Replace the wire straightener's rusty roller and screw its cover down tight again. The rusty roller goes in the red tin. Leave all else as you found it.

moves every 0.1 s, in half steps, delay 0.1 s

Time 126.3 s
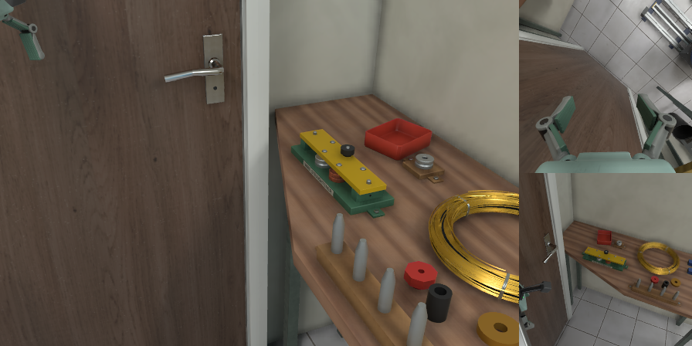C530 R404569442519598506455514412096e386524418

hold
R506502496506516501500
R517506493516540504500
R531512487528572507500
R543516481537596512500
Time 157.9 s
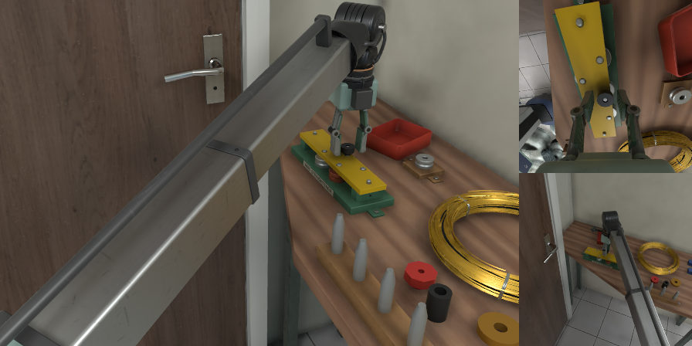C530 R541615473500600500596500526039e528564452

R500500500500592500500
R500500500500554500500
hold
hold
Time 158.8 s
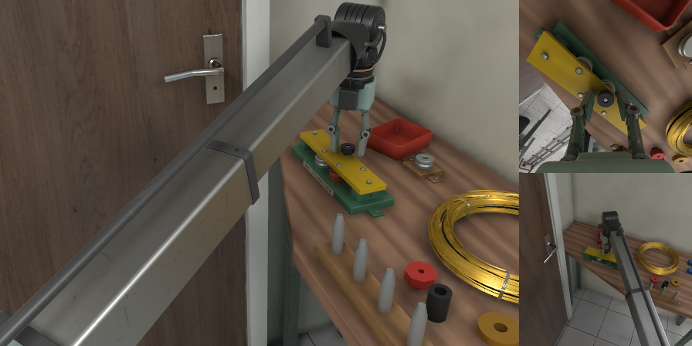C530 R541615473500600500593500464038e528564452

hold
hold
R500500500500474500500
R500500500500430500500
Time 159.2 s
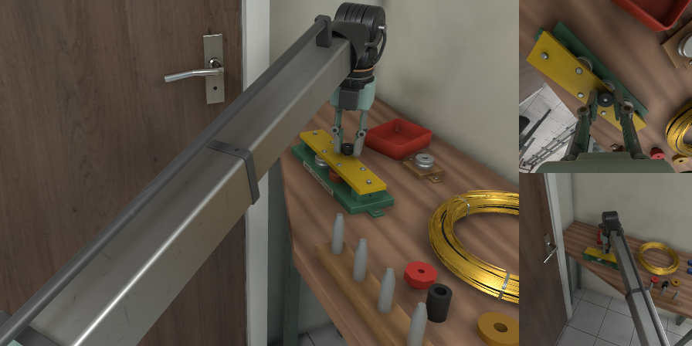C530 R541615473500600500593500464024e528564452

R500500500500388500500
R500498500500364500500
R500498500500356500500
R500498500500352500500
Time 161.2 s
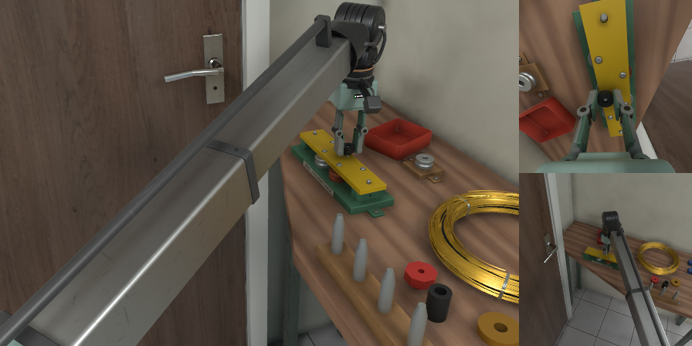C530 R541615472500600500405500467024e528564452

R499494502500352500500
R499494502500352500500
R499494502500350500500
R500494500500350500500
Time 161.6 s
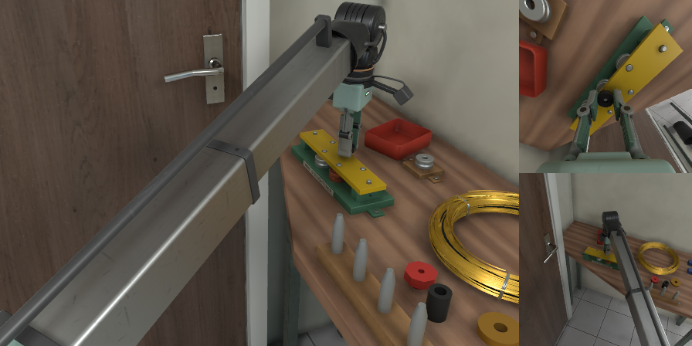C530 R541615472500600500451500413024e528564452

R500494500500350500500
R500494500500352500500
R500494500500376500500
R500494500500420500500
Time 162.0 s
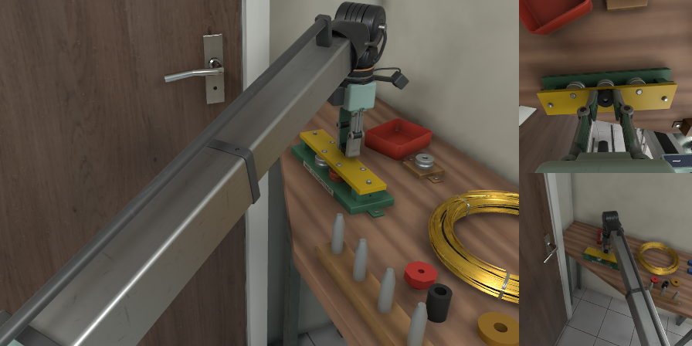C530 R541615472500600500542500409024e528563452

hold
hold
hold
hold
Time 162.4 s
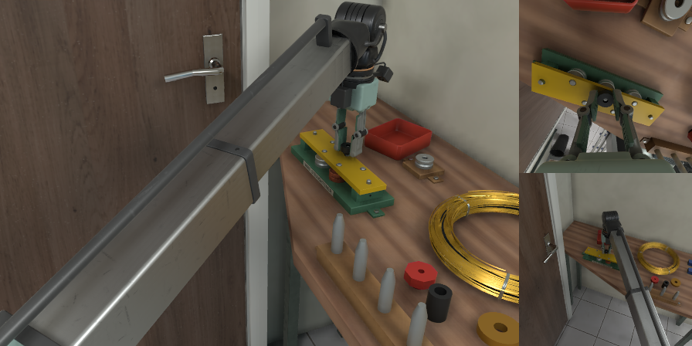C530 R541615472500600500570500429024e528563452

R500494500500500500514
hold
hold
hold
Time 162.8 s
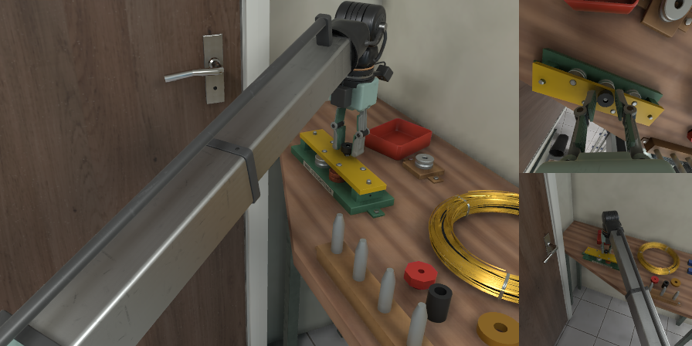C530 R541614473500600500571500429032e528563452

R500504500500508500500
R498502499500546500500
R500502500500590500500
R500500500500626500500
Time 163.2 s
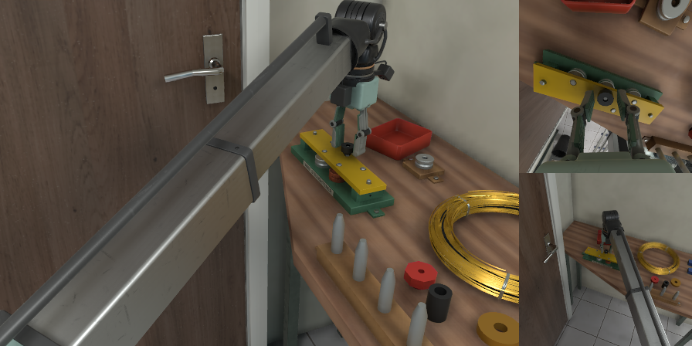C530 R541614472500600500566500425038e528563452

R500500500500640500500
R500500500500646500500
R500500500500646500500
R500500500500646500500
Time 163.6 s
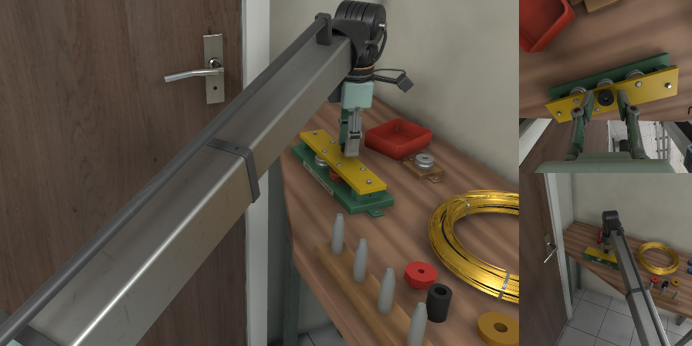C530 R541614472500600500499500400038e528563452

R500502500500646500500
R500502500500646500500
R500502500500648500500
R500500500500648500500
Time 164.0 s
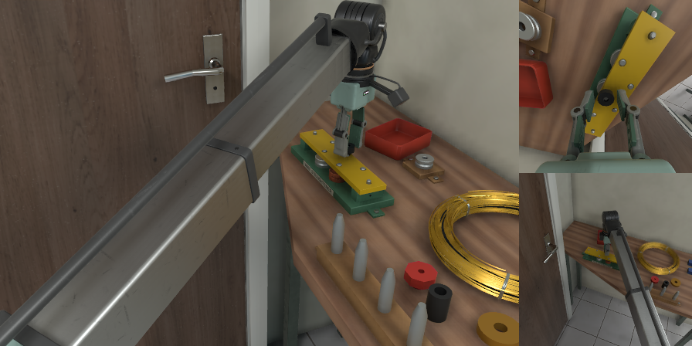C530 R541614473500600500426500433038e528563452

R500500500500648500500
R500500500500646500500
R500500500500646500500
R500500500500646500500
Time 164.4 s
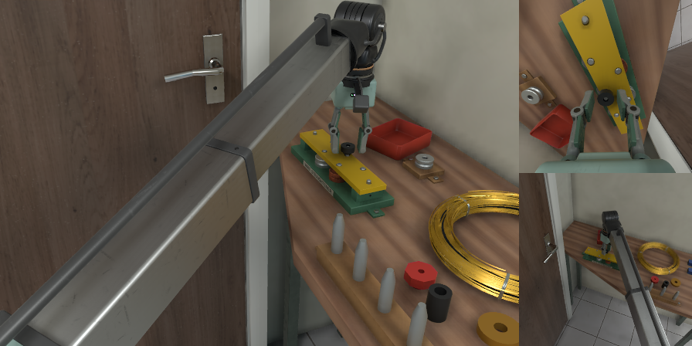C530 R541614473500600500400500509038e528563452

R500500500500646500500
R500500500500646500500
R500500500502646501500
R500500500502646501500
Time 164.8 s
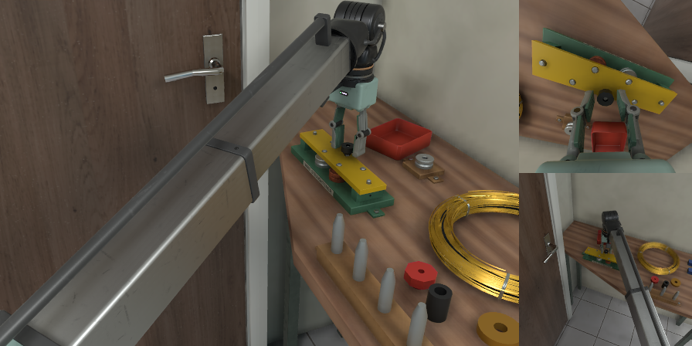C530 R541614473500600500439500579038e528563452

R500502500500648500500
R500500500500648500500
R500502500500646500500
R500500500500646500500
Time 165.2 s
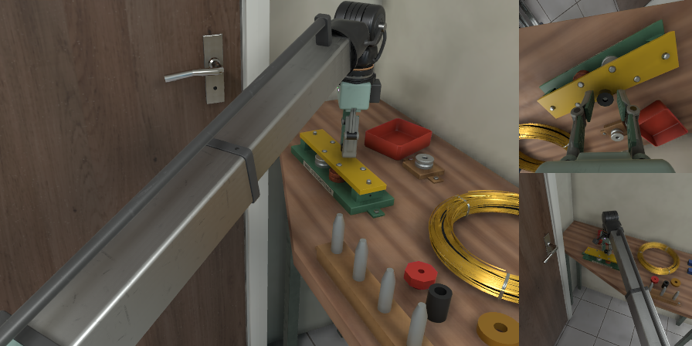C530 R541614473500600500517500599038e528563452

R500500500500646500500
R500500500500646500500
R500500500500646500500
R500502500500646500500
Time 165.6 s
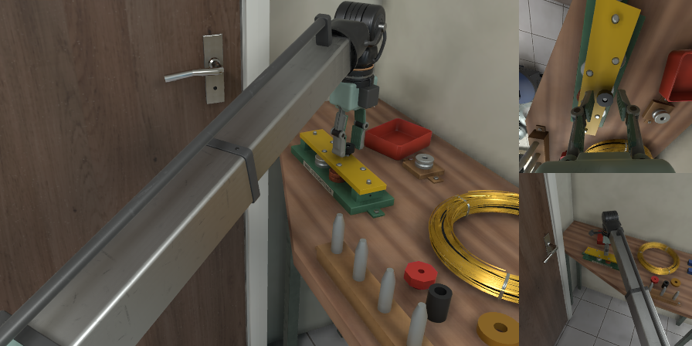C530 R541614473500600500584500554038e528563452

R500502500500642500500
R500502500500610500500
R500500500500572500500
R500500500500536500500
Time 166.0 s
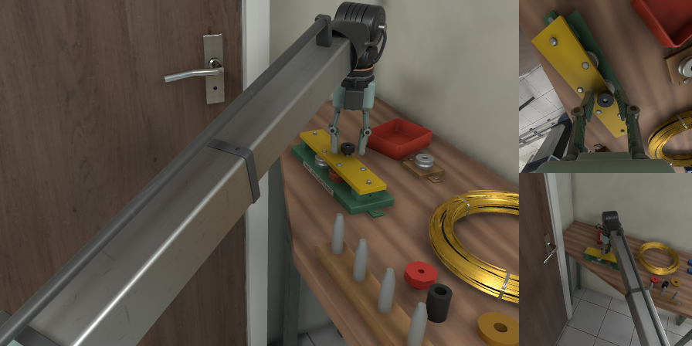C530 R541615473500600500598500480038e528564452

hold
hold
R500500500500502500462
hold
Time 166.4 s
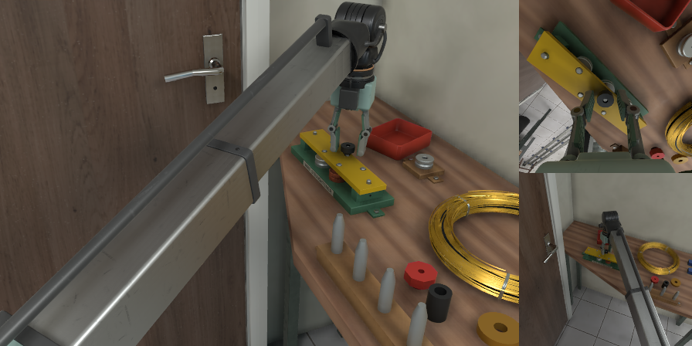C530 R541615473500600500593500464038e528564452

hold
hold
hold
hold
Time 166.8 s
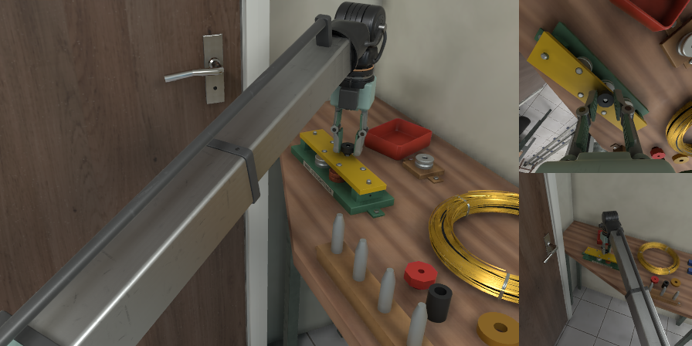C530 R541615473500600500593500464026e528564452

R500500500500492500500
R500498500500452500500
R500498500500408500500
R500498500500372500500
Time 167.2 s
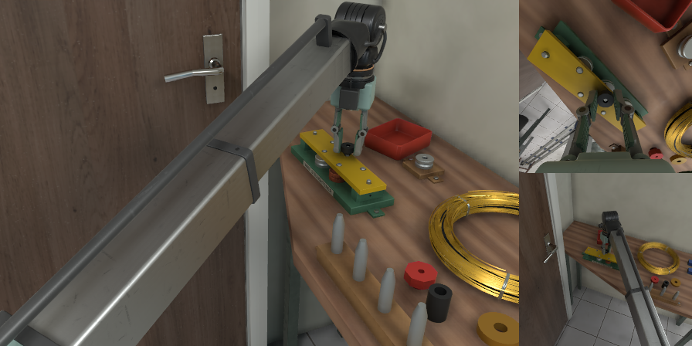C530 R541615473500600500595500470026e528564452

R500498500500358500500
R500498500500354500500
R500498500500352500500
R500498500500352500500
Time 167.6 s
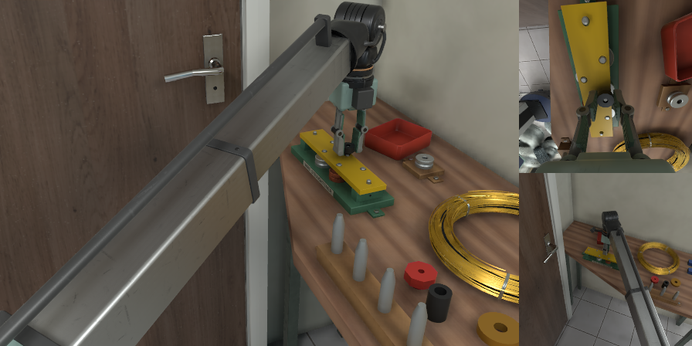C530 R541615473500600500591500542026e528564452

R500498500500350500500
R502498501500350500500
R502496501500350500500
R502496501500352500500
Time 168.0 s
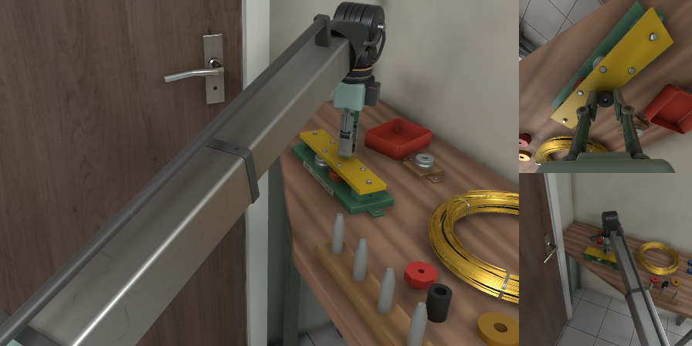C530 R541615472500600500529500596026e528564452

R502496501500352500500
R502496501500352500500
R502496501500352500500
R502496501500352500500
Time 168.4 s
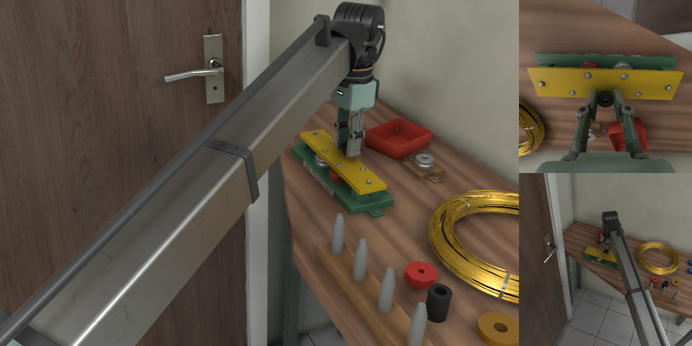C530 R541615472500600500449500586026e528564452

R502496501500350500500
R501496503500350500500
R501496503500350500500
R501494503500352500500
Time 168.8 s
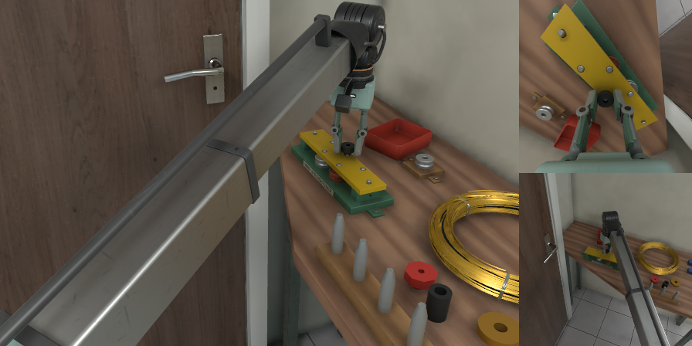C530 R541614472500600500402500519026e528563452

R501494503500352500500
R501494503500352500500
R499494502500352500500
R499494502500350500500
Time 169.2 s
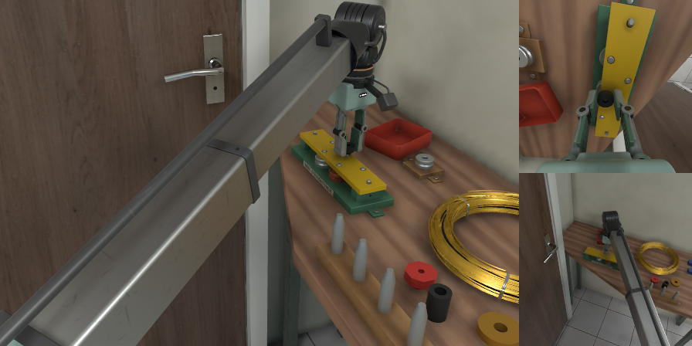C530 R541614472500600500420500440026e528563452

R499494502500350500500
R499494502500350500500
R500496500500352500500
R500500500500352500500
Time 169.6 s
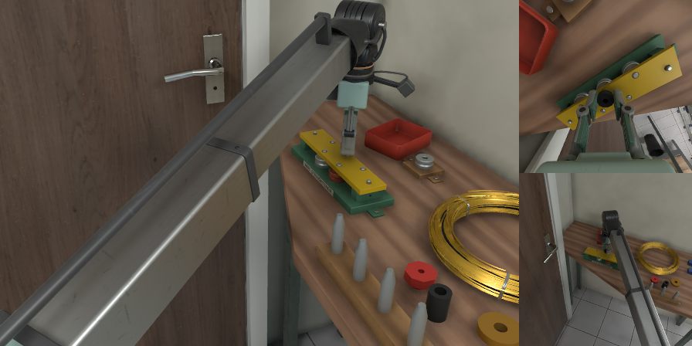C530 R541614472500600500481500402026e528563452

R500500500500360500500
R500500500500398500500
R500500500500442500500
hold
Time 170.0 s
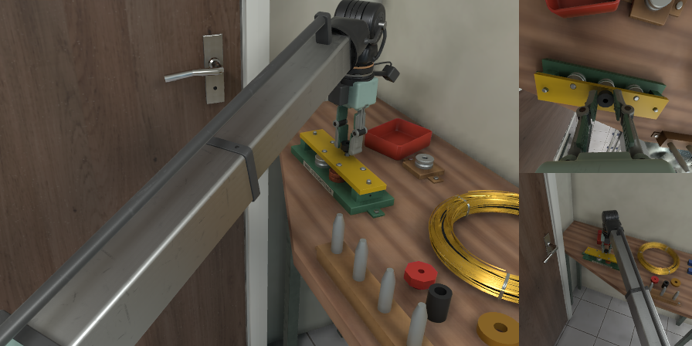C530 R541614473500600500563500423026e528563452

hold
hold
hold
R500482500
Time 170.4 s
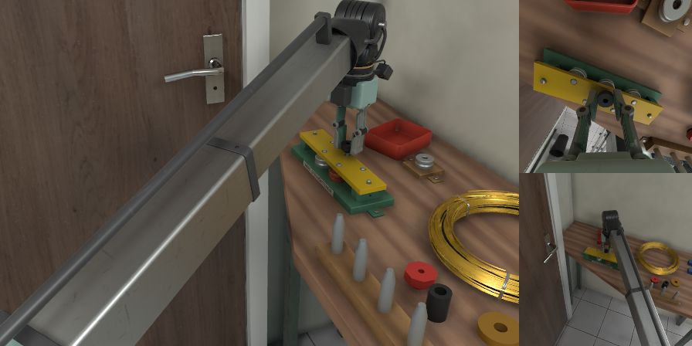C530 R541614473500600500571500429026e528563452

R503464499500502500500
R515454492500514500500
R533456483500528500500
R556470474500552500500
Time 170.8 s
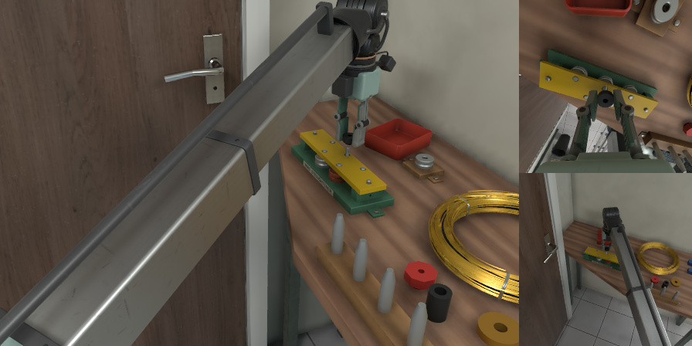C530 R542608472500600500568500427026e529559452

R569480470500572500500
R579492464500586500500
R584500462500590500500
R576516465500592500500
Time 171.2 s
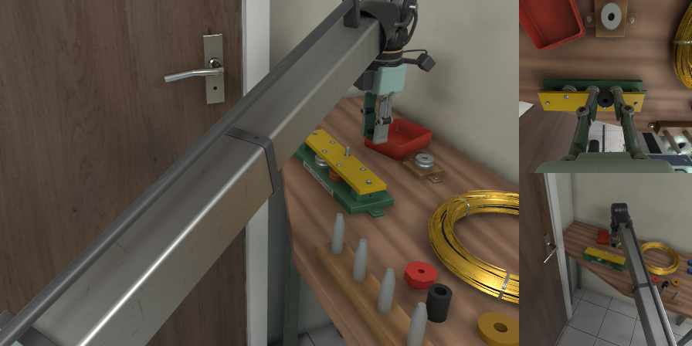C530 R554605467500600500534500406026e538555448

R562534471500592500500
R539558481500594500500
R521576490500592500500
R508586497500588500500
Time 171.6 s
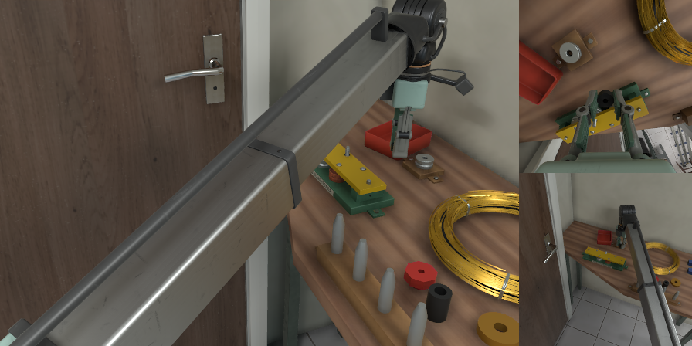C530 R563610463500600500490500401026e548559444

R503584499500578500500
R500566500500554500500
R498550499500530500500
R500530500
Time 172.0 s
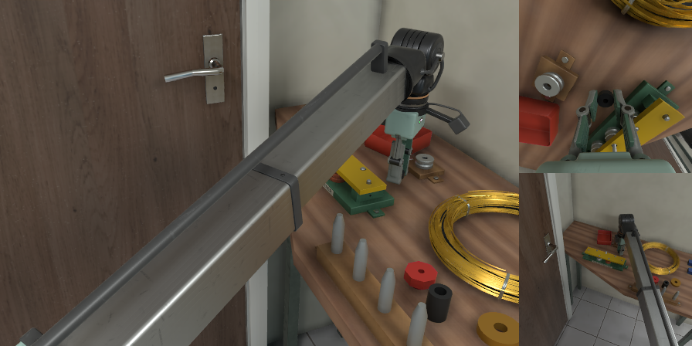C530 R564624462500600500445500416026e549571443

R500516500500504500518
hold
hold
hold
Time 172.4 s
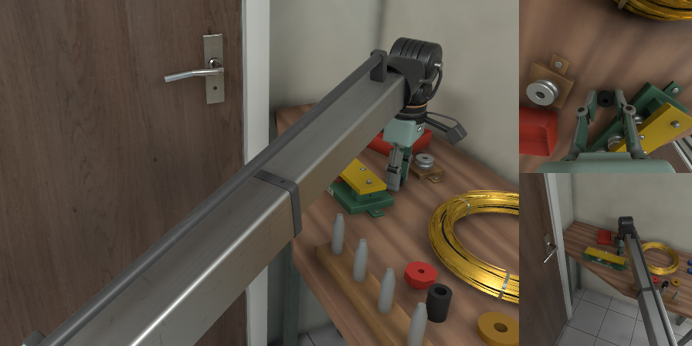C530 R564627462500600500443500418029e549575443

hold
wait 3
R500478500
R500454500500504500500
R497416501500518500500
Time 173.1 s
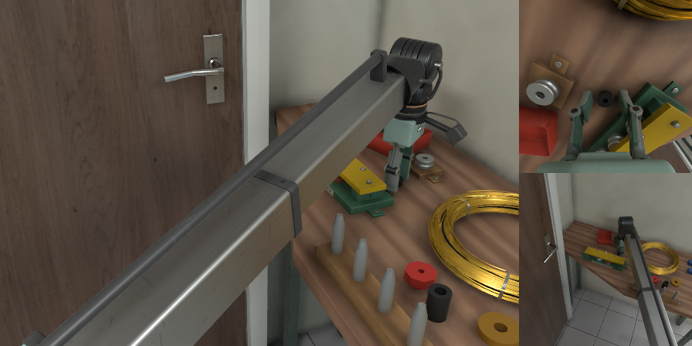C530 R564627462500600500443500418044e549574443

R492392503500536500509
R465392511500552500500
R433412522500560500520
R398446533500562500500
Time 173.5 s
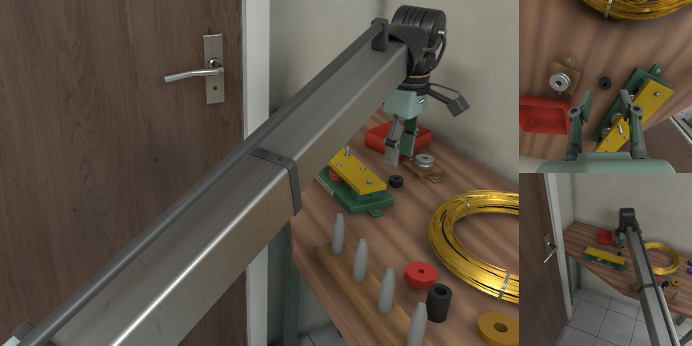C530 R563614462500600500434500425045e547561444

R382476539500558500506
R387502537500550500500
R406522531500540500500
R440544521500526500500
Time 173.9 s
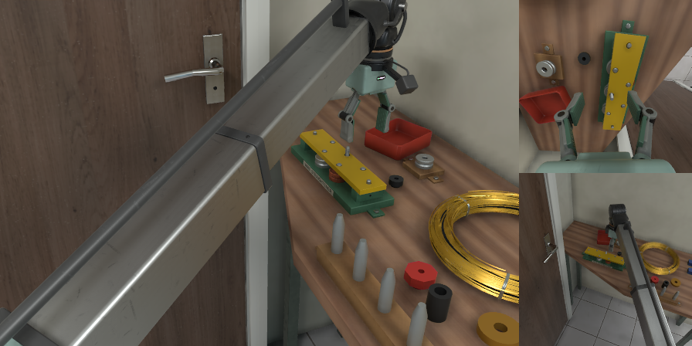C530 R547605468500600500412500452070e531555448

R468560511
R489564504
R499558502
R499542502
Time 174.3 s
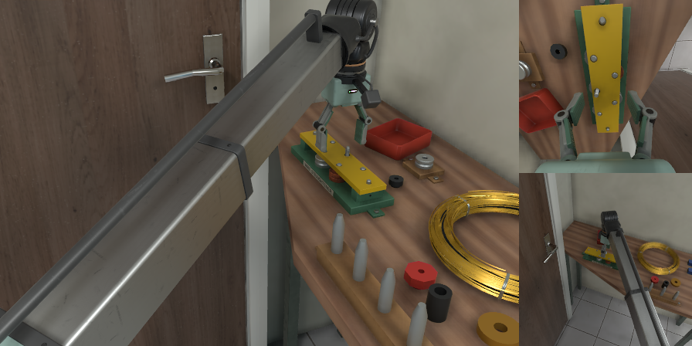C530 R537613471500600500406501465071e524562450

R500524500499500502460
R500510500500500500460
R500502500500500500460
R500502500500500500460
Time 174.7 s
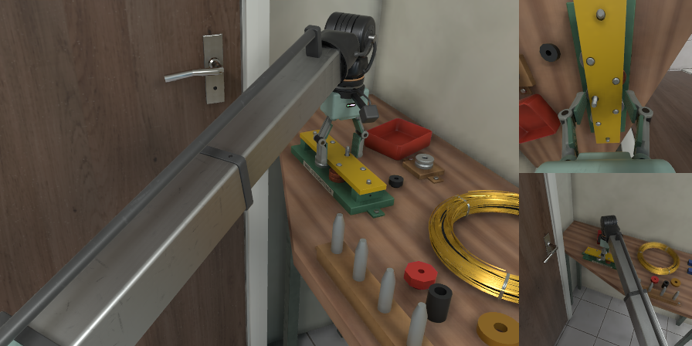C530 R537619471500600500406500465053e524567450

R500502500500500500490
R500502500500500500490
R500502500500500500490
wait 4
R500480500
R500458500
R497434496
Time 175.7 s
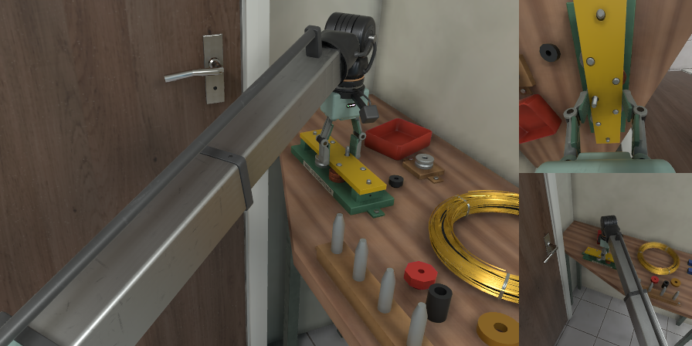C530 R537619471500600500406500465053e524567450

R489422486
R469432464500504500500
R446452439500506500500
R423474414500510500500
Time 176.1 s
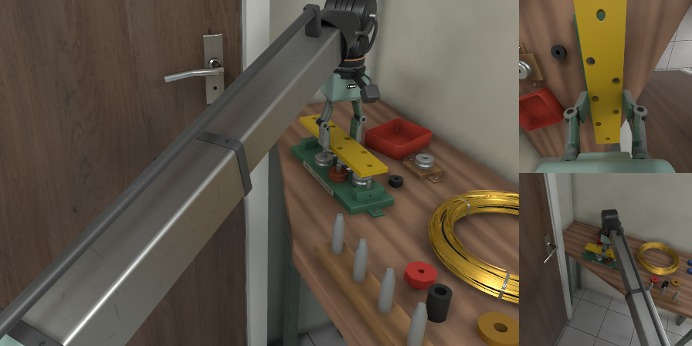C530 R536608469500600500406500466053e523558449

R415498403500510500500
R425538417500508500500
R446574439500506500500
R472602468
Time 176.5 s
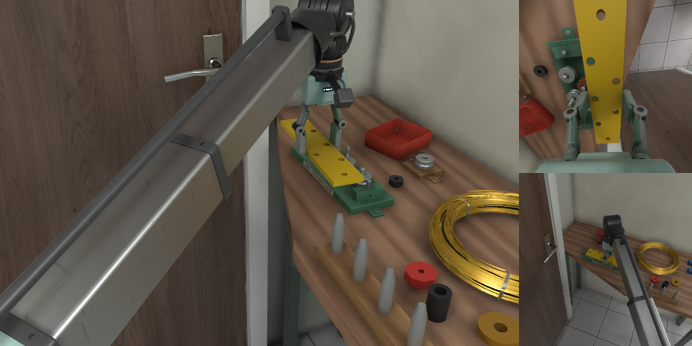C530 R523606455500600500404500471053e511557435

R488604485
R496586496
R500560500
R500534500
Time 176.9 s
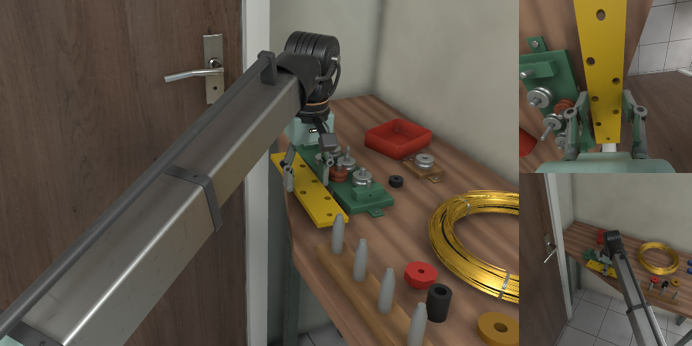C530 R520623451500600500404500472053e507572430

R500516500500500500512
hold
R500502500
hold
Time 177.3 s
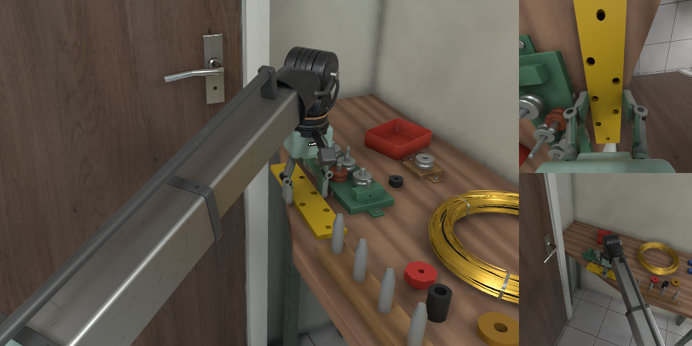C530 R520627451500600500404500472059e507576430

hold
hold
R500480500
R500460500501494498500
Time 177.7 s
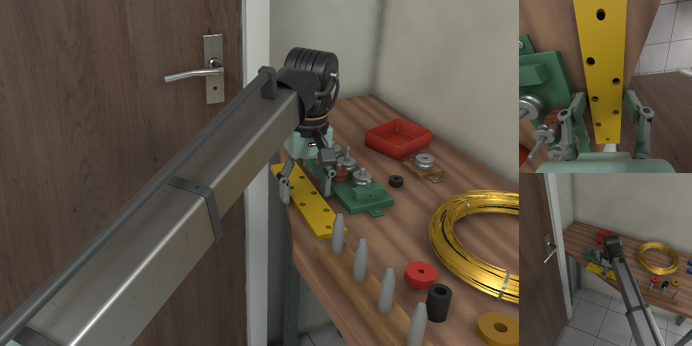C530 R520628451500600500404500472065e507576430

R500444500504474484500
R502442501506448471500
R504442502506430458500
R504442500503422454500
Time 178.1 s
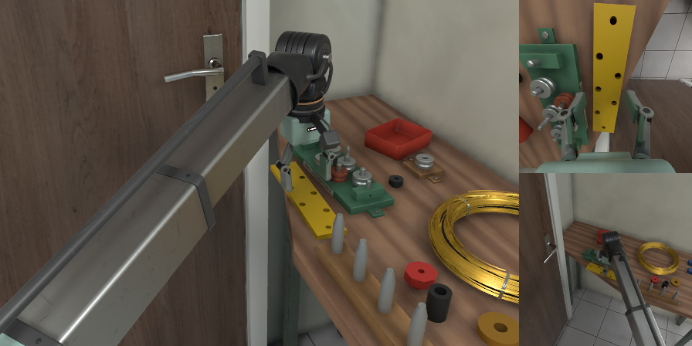C530 R520619451509600503410509456065e504570429

R507444504499422450500
R511446505495422448497
R517456511490424445500
R521464515485426445492
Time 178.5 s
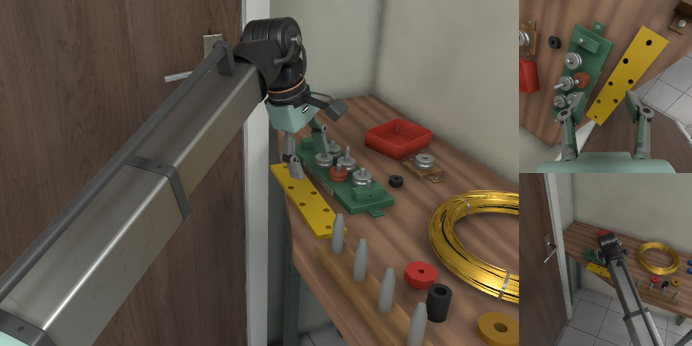C530 R521610452533594512443530423062e492564424

R529472522480428443500
R536480527476430441494
R538488531470434440500
R540494532466438438495
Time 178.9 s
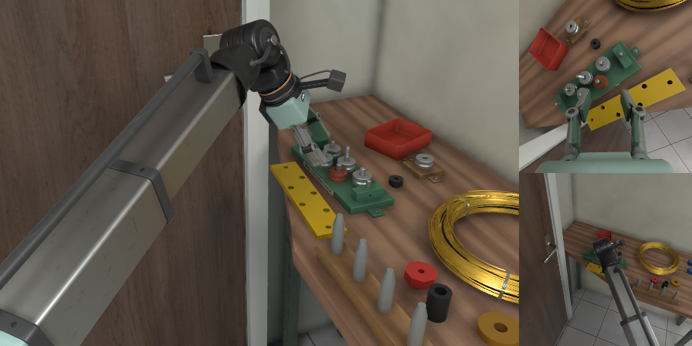C530 R525606455552583519484532407050e485566422

R538502531463442436500
R536508527464446439500
R530524524472462454500
R524542519482478473500
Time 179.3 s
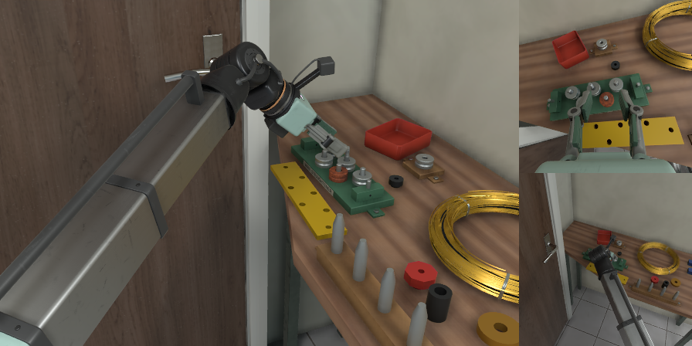C530 R532606460573563526528507404045e481574423

R515558514
R508566506
R504564502
R500558500
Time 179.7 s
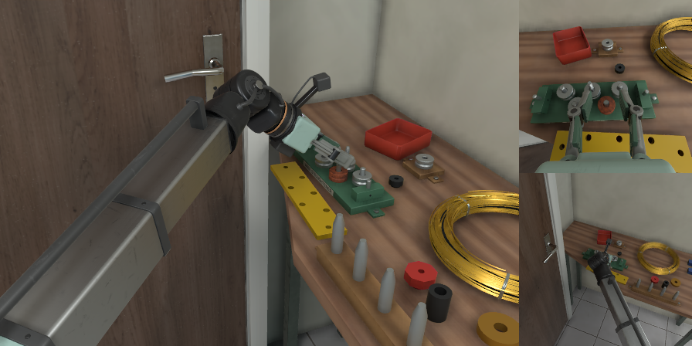C530 R535614462576559528534500406045e481585424

R500540500
R500524500500500500460
R500510500500500500460
R500504500500500500460
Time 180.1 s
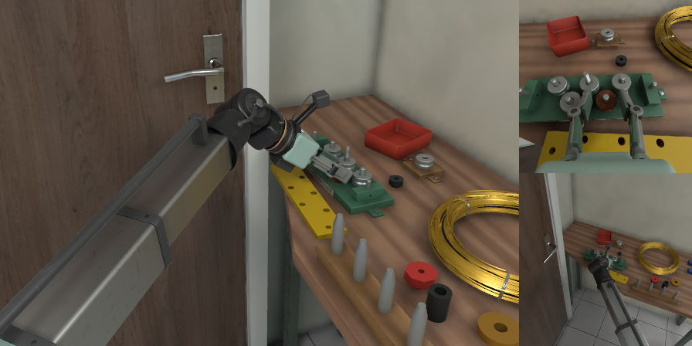C530 R535621462576559528534500406045e481592424

R500500500500500500460
hold
hold
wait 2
R500480500
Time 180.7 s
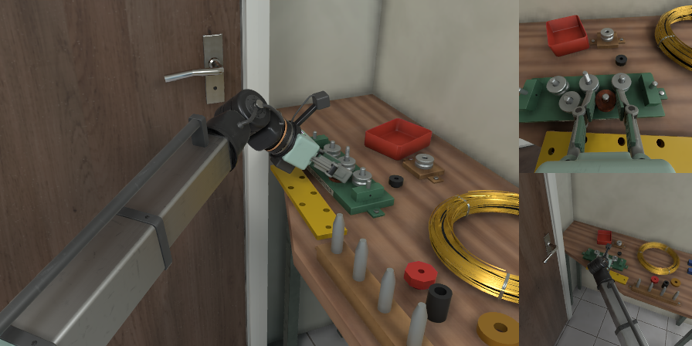C530 R535622462576559528534500406035e481592424

R500456500
R500428500
R503414504500498500500
R517414520500496500500
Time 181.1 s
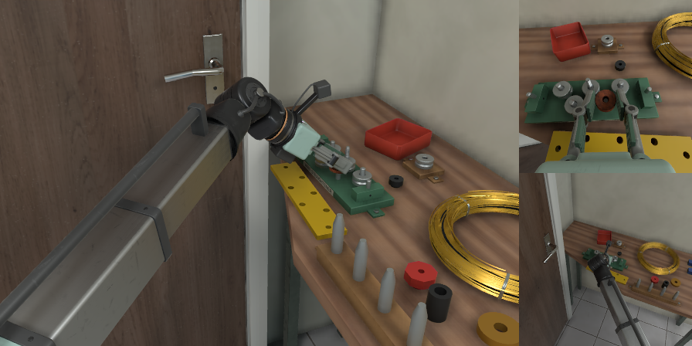C530 R535615462576559527534500406035e481587424

R536428540500492500500
R563456566499486502500
R584480587498482504500
R595494600498478504500
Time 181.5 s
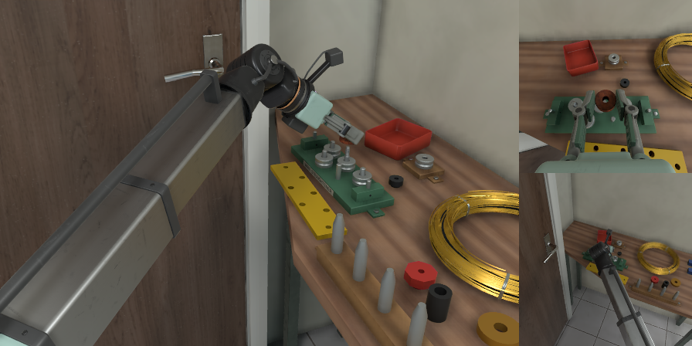C530 R540605468574560530538500407035e487576428

R599498606498478504500
R600500604499478502500
R600502604499476502500
R596510603500476500500
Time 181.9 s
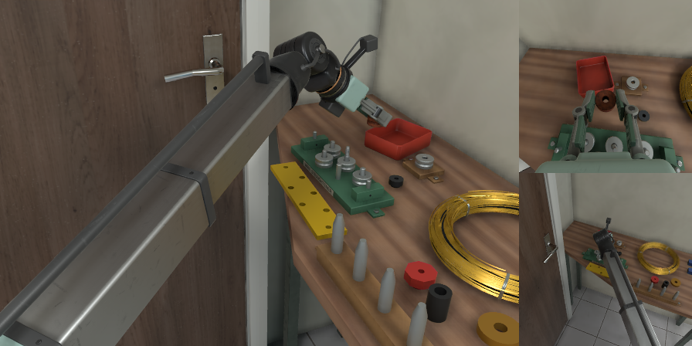C530 R557604486568562539550499413035e504574441

R592520596502474501500
R568532573503478499500
R545540548503484499500
R520534522500490500500
